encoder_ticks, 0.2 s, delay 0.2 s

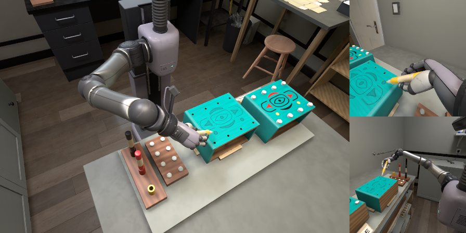R joints 102 54 100 77 -60 -62 28, 586 -134 212, -13 70 -70, 98 18 -1, 11, tips 13 25 104, 20 50 105, 5 47 105, -9 36 47. Torso joints 707. Base. Camera 800 -374 708, -50 33 -80, 49 87 4
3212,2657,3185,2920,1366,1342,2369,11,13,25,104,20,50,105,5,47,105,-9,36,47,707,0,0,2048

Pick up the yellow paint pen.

3190,2666,3186,2947,1388,1380,2382,0,14,40,100,19,42,102,5,42,103,-9,36,47,707,0,0,2048
